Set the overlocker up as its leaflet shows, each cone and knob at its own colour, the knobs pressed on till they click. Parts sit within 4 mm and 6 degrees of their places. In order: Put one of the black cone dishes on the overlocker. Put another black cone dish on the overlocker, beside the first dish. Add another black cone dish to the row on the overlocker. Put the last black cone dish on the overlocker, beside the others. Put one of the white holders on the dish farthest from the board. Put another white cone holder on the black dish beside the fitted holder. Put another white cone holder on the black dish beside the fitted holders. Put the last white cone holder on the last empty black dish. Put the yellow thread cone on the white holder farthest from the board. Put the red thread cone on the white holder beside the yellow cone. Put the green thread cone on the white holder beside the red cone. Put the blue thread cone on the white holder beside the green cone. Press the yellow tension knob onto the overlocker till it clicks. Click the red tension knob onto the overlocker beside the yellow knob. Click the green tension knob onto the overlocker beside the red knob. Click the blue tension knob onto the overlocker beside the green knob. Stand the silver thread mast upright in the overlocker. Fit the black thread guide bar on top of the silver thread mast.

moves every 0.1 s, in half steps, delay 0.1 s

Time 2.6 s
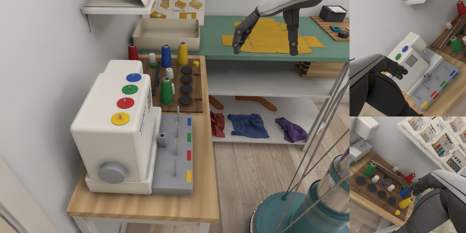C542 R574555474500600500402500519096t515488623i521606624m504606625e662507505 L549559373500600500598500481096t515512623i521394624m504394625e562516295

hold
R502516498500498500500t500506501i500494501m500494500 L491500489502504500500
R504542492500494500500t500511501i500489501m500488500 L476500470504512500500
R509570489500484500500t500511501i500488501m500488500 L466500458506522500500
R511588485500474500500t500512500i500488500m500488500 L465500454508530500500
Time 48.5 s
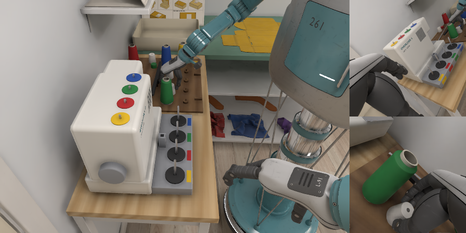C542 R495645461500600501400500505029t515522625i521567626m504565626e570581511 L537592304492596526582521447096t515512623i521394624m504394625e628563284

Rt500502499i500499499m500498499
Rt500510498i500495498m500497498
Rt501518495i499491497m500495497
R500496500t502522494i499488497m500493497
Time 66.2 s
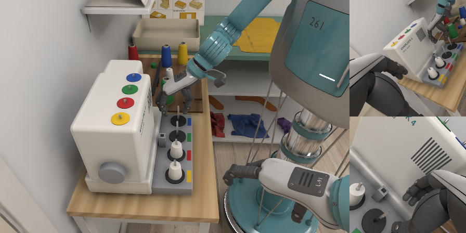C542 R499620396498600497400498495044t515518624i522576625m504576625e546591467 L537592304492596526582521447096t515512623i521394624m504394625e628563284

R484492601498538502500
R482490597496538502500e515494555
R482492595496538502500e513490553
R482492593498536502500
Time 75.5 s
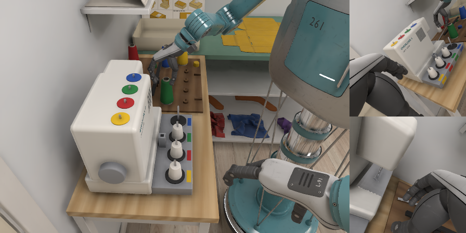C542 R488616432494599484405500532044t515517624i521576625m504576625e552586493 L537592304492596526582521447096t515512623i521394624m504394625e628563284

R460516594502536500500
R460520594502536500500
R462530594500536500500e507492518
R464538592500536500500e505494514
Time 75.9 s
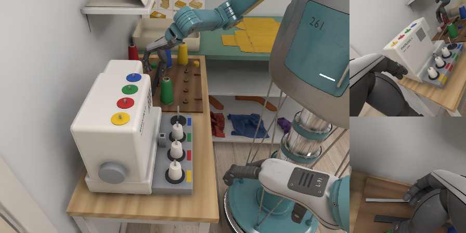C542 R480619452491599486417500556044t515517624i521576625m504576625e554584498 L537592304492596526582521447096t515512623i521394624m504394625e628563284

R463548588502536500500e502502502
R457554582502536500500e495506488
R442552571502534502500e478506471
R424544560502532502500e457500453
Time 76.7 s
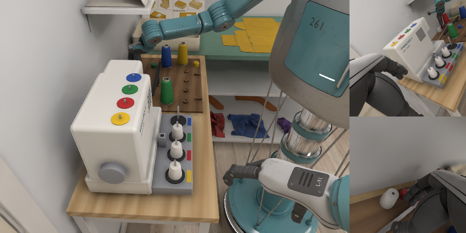C542 R454636482486599492452500588044t515517624i521576625m504576625e542582487 L537592304492596526582521447096t515512623i521394624m504394625e628563284

R459500510
R484498501
hold
hold
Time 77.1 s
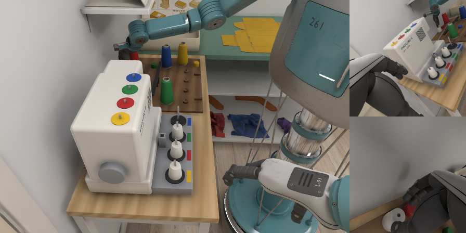C542 R444637486486599493455500589044t515517624i521576625m504576625e534577479 L537592304492596526582521447096t515512623i521394624m504394625e628563284

hold
hold
R502522500t500503500i500497500m500498500
R502542500t500505500i500495500m500496500
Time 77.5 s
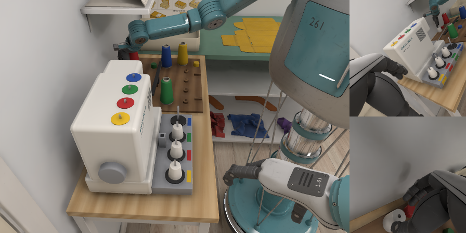C542 R444637485485599493455499589044t515517624i521576625m504576625e534577479 L537592304492596526582521447096t515512623i521394624m504394625e628563284

R502544498t500505500i500495500m500496500
R500530500t500504500i500495500m500496500
R500518500t500504500i500495500m500496500
Ri500495500m500496500
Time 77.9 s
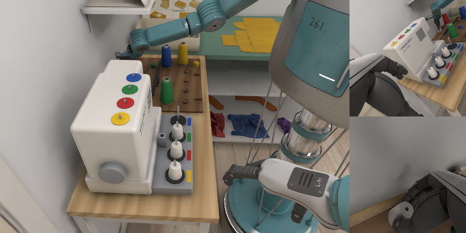C542 R444645485486599493455499589033t515523624i521570625m504571625e533577476 L537592304492596526582521447096t515512623i521394624m504394625e628563284

Rt500504500i500495500m500496500
Rt500499500i501500500m500496500
Ri500501500m500496500
R504498500t500504499i500496499m501500500
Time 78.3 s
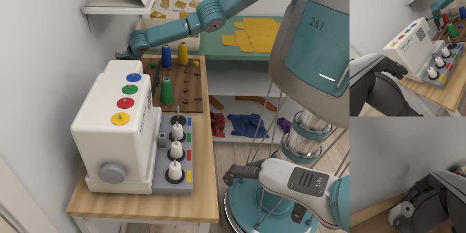C542 R444645485485599493455499589029t515523625i521567626m504567625e533577475 L537592304492596526582521447096t515512623i521394624m504394625e628563284

R518482497t500513497i499491498m500499499
R539464492500498500500
R561456488500490500500t501513497i500492498m500497499
R577456483500480500500t502515496i500489497m500495498
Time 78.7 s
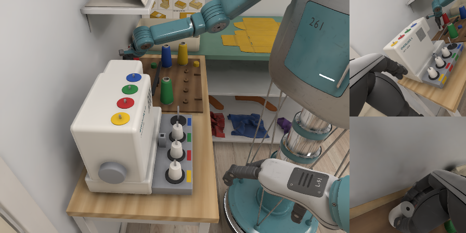C542 R450640484485599493453499589026t515526624i521566625m504567625e538580481 L537592304492596526582521447096t515512623i521394624m504394625e628563284

R588458477498474500500t502517496i500488497e575508591
R592458474498470498500t503519495i499487496m500494498
R592458472500466498500
R590458467500464498500
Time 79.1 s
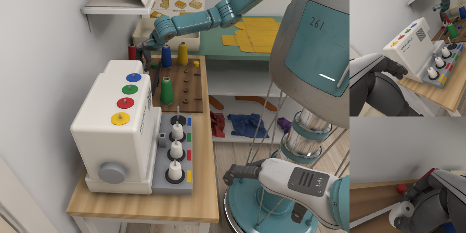C542 R468631479486599490437499578025t515526624i521565625m504567625e553583499 L537592304492596526582521447096t515512623i521394624m504394625e628563284

R584460463498464498500
R581462461498464498500
R575464454500464498500e529468544
R567464446500464498500e518472533
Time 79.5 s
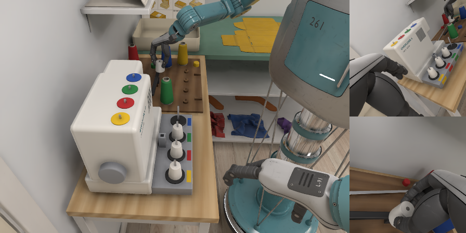C542 R486623471489599487419499559025t515526624i521565625m504567625e564578512 L537592304492596526582521447096t515512623i521394624m504394625e628563284

R558466435498464498500e507480520
R550468429498464500500e496490506
R539474420500464500500e485502491
R527478415500464500500e473510478
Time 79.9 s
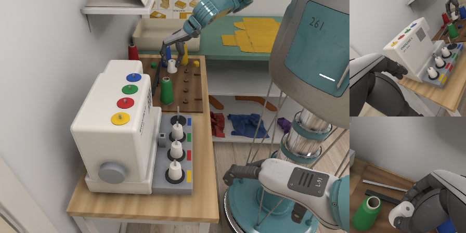C542 R498616457493599485407499536025t515526624i521565625m504567625e566574517 L537592304492596526582521447096t515512623i521394624m504394625e628563284

R516484409500466498500
R508490402498466498500
R502496396498466500500
R500504394498466500500
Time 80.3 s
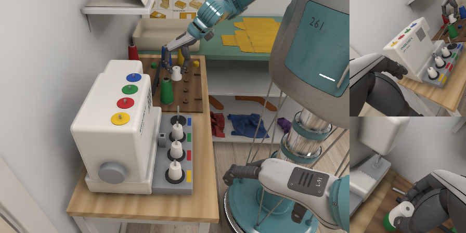C542 R501613437498599484401500512025t515526624i521565625m504567625e560578509 L537592304492596526582521447096t515512623i521394624m504394625e628563284

R502512394500468500500
R504518396500472500500
R507518410498480500500
R508516428
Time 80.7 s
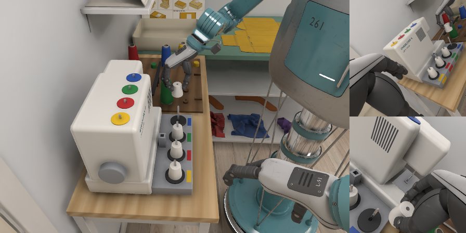C542 R502615415501599484400500490025t515526624i521565625m504567625e553586494 L537592304492596526582521447096t515512623i521394624m504394625e628563284

R507510456
hold
hold
hold
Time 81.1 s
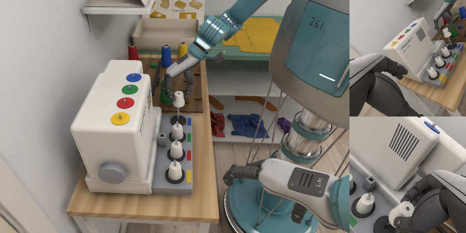C542 R503617408502599484401500488025t515526624i521565625m504567625e552589485 L537592304492596526582521447096t515512623i521394624m504394625e628563284

hold
R500504498
R498510498
R498514500
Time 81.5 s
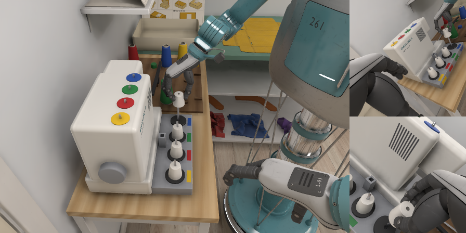C542 R503618407502599483401500488025t515526624i521565625m504567625e552590485 L537592304492596526582521447096t515512623i521394624m504394625e628563284

R500516500
R500524500
R500532500
R500542500e508502506
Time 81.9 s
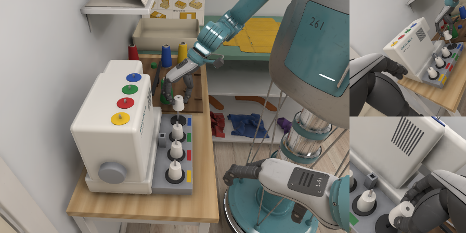C542 R502622407502599483401500488025t515526624i521565625m504567625e553590485 L537592304492596526582521447096t515512623i521394624m504394625e628563284

R500548502
R500550502
R502546500
R502534500
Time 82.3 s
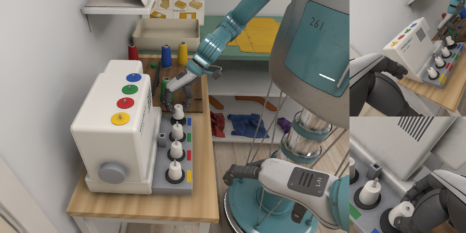C542 R503633408502599483401500488025t515526624i521565625m504567625e556592486 L537592304492596526582521447096t515512623i521394624m504394625e628563284

R500522500
R500510500
hold
hold
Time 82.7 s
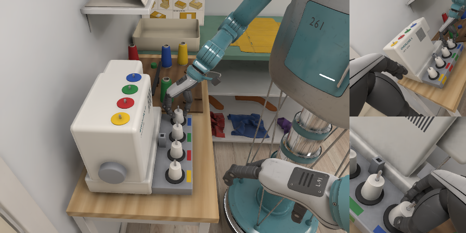C542 R503636408501599483401499488025t515526624i521565625m504567625e557592486 L537592304492596526582521447096t515512623i521394624m504394625e628563284

R500500500t502514497i499490497m500496499
R500498500t501505499i500497499m500499499
Rt500499500i500501500m500501500
R500496500t500499500i500501500m500501500
Rt500498500i500501500m500502500
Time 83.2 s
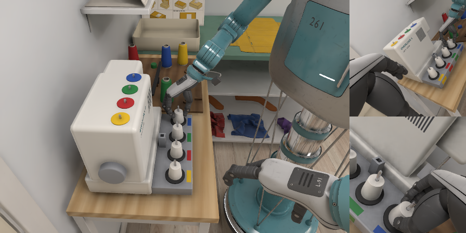C542 R503636408502599483401500488027t515525624i521566625m504568625e557592486 L537592304492596526582521447096t515512623i521394624m504394625e628563284

R500492502t500498500i500502500m500502500
R501470514t500495500i500507500m500506500
R500448530t500490500i500513500m500511500
R502440560502510498500t500490500i500512500m500511500
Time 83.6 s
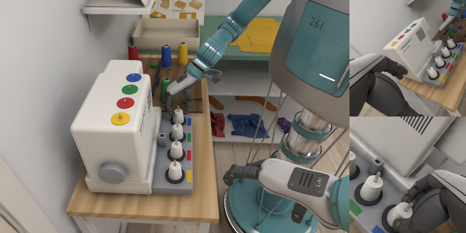C542 R503633409501599483401499488033t515522624i521570626m504571625e556592487 L537592304492596526582521447096t515512623i521394624m504394625e628563284

R503446586504520498500
R504456604504526498500e512462571
R503466610506530496500e516458573
R501474612506534496500t500499500e518456569
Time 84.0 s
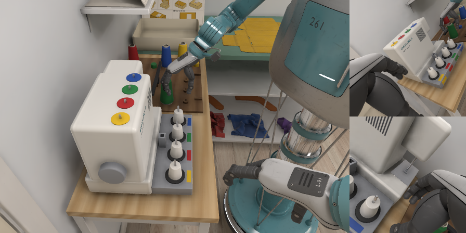C542 R503621425500599485400500500054t515513624i521581626m504581625e557585499 L537592304492596526582521447096t515512623i521394624m504394625e628563284

R501480612506536496500
R501486614506536496500
R501488614508536498500
R501492614508536498500
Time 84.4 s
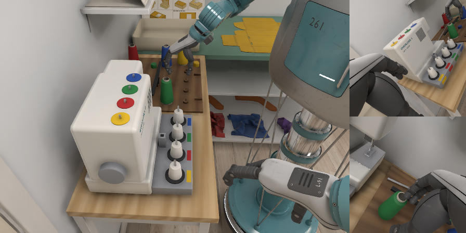C542 R504617449499599489403502525055t515512624i521581626m504582625e562575513 L537592304492596526582521447096t515512623i521394624m504394625e628563284

R501496612506538496500
R499500614506538496500
R499502614508538496500
R501504614508536496500e543476525
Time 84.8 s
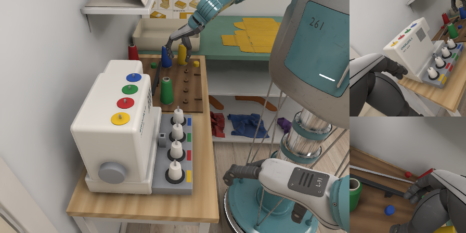C542 R504616473499600493413502550055t515512624i521581626m504582625e570566523 L537592304492596526582521447096t515512623i521394624m504394625e628563284

R501506614506534498500e545484519
R501506616506532498500
R503508616506530496500
R507510617506526498500
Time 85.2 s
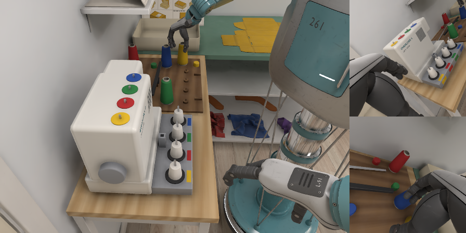C542 R504617497500600497428502570055t515512624i521581626m504582625e579562527 L537592304492596526582521447096t515512623i521394624m504394625e628563284

R513514611506520498500e546498505
R524520592504512498500e546496503
R528522568e546496501
R520514537
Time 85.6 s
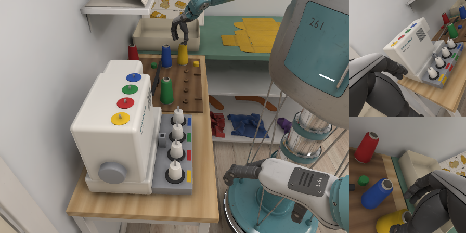C542 R508620522501600500439501580055t515512624i521581626m504582625e592562528 L537592304492596526582521447096t515512623i521394624m504394625e628563284

hold
hold
hold
R500500500
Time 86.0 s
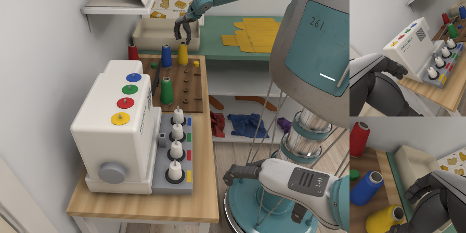C542 R509621525501600500439500580055t515512624i521581626m504582625e593562528 L537592304492596526582521447096t515512623i521394624m504394625e628563284

R500514500t500505500i500495500m500496500
R498540498
R498552496t500505500i500495500m500496500
R498546498t500504500i500494500m500496500
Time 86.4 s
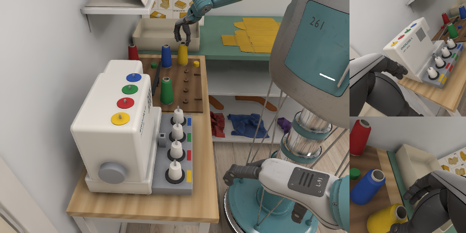C542 R509625524501600500439500580048t515515624i521578626m504579625e593563528 L537592304492596526582521447096t515512623i521394624m504394625e628563284

R500530500t500504500i500494500m500496500
R500514500t500504500i500494500m500496500
Rt500504500i500497500m500496500
Rt500499500i500499500m500496501
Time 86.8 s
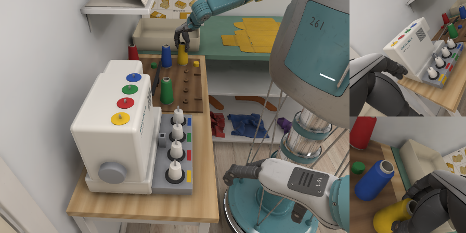C542 R509631524501600501439500580039t515519624i521572626m504574625e592566526 L537592304492596526582521447096t515512623i521394624m504394625e628563284

Rm500496501
Rt500507499i500493499m500499500
R499490490t501516497i499489497m500498498e496494504
R494468472t501520496i499488497m500497498e488492505
R485450445500496502500t502518496e476490507
